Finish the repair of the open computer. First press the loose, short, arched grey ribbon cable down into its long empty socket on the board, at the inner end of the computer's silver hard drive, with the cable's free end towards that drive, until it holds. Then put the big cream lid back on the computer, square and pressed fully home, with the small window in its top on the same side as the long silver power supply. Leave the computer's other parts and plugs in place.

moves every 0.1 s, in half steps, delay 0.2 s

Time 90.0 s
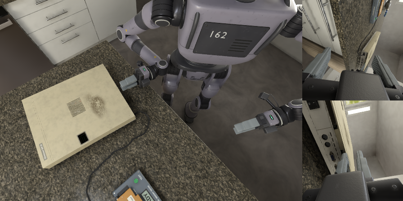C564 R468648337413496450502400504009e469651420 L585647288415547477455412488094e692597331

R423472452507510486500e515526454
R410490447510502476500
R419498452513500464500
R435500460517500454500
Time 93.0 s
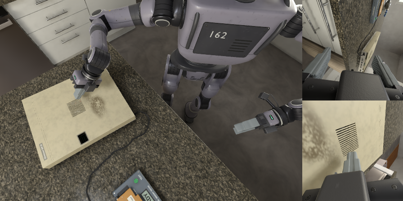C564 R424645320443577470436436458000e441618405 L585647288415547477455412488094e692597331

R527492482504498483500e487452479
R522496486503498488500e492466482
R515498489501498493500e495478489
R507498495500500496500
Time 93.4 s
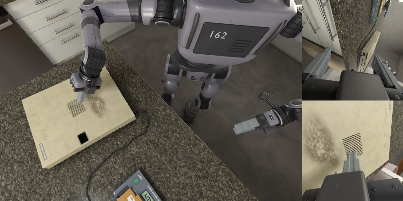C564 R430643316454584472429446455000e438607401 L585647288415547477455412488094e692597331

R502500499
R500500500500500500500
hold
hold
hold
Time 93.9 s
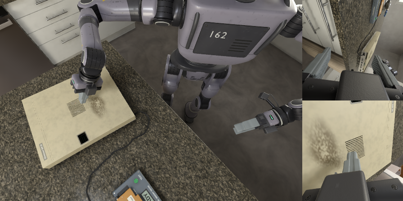C564 R431643315455585472428447455000e438605400 L585647288415547477455412488094e692597331

hold
R500504500
hold
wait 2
R498510501
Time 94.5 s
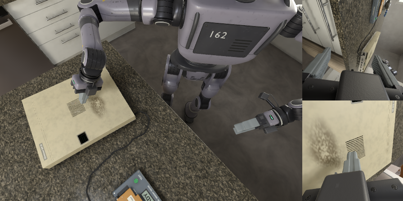C564 R431644316455585472428447455000e438605400 L585647288415547477455412488094e692597331

R495522504
R495528504
R495528504
R494526502
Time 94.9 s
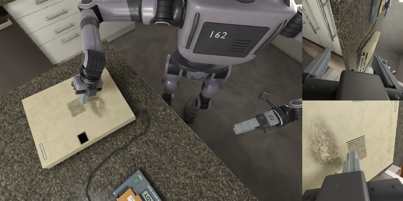C564 R430647316455585472428447455000e438606401 L585647288415547477455412488094e692597331

R494526502
R494526502
R495524504
R496516500
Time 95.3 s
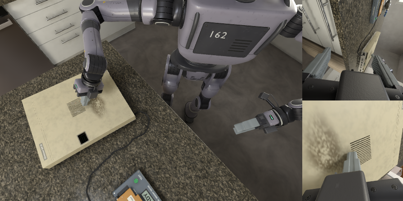C564 R429653317455585472428447455000e438608402 L585647288415547477455412488094e692597331

R493514499
R492514497
R493516499
R493526499
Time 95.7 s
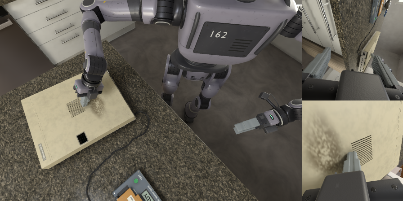C564 R428654316455584471429446455000e438608402 L585647288414547477455412488094e692597331

R493540499
R493560499
R491574499
R490576498
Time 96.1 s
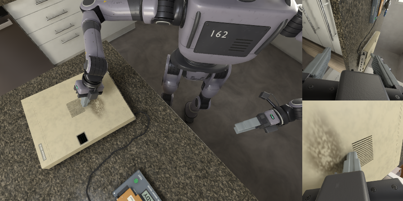C564 R429655316454584471429445455000e438608402 L586647288414546477455411488094e692597331

R490512491501500497510
R490512491503500497505
hold
hold
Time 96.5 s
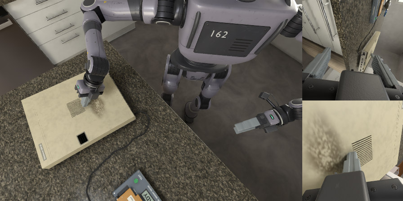C564 R428654316452583470430444456000e439608402 L585647288415547477455412488094e692597331

hold
hold
R494516496499500498500
R495514498
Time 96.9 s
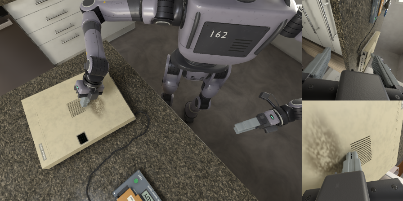C564 R428654316452583470430444456000e438608402 L585647288414547477455412488094e692597331

R495512498
R496510500
R497508499
hold
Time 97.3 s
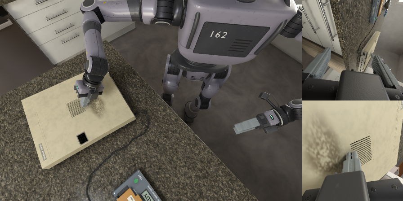C564 R428654316452583470430444456000e439608402 L585647288414547477455412488094e692597331

R498506501
R498504501
R498502501
R498498501
R498488501
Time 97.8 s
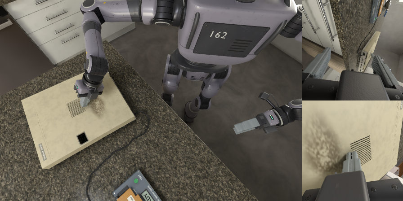C564 R428654316453583470430444456000e439609402 L585647288415547477455412488094e692597331

R500482500
R503488501
hold
R500500500
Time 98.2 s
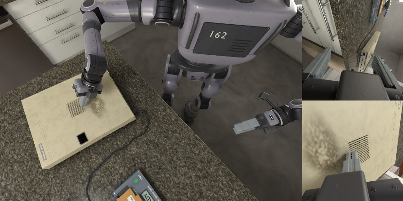C564 R428651316453583470430444456000e439609402 L585647288415547477455412488094e692597331

hold
R500492500
R500474500
R502452499500500500540
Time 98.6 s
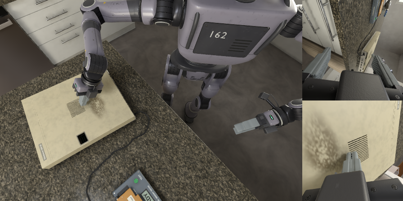C564 R428650316453583470430444456000e439609402 L585647288415547477455412488094e692597331

R504432500500500500540
R506420504500500500540
R506416504500500500540
R508422503500500500540
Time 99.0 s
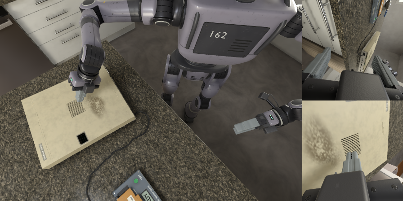C564 R429637317453583470430444456008e438608401 L585647288415547477455412488094e692597331

R505440502500500500540
R503460501500500500540
R501482502500500500527
R500496500
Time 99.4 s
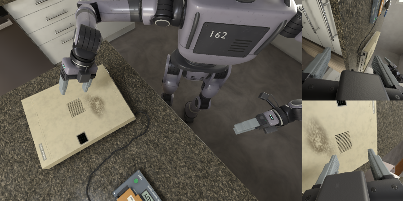C564 R430623317453583470430444456080e437604398 L585647288415547477455412488094e692597331

hold
hold
hold
hold
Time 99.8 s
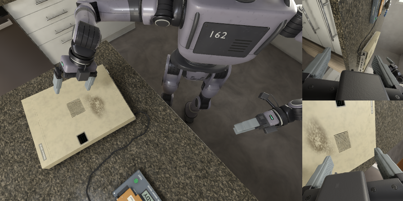C564 R430623317453583470430444456094e437603398 L585647288415547477455412488094e692597331

hold
hold
hold
hold
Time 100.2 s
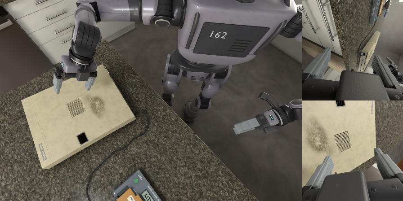C564 R430623317453583470430444456094e437603398 L585647288415547477455412488094e692597331

done
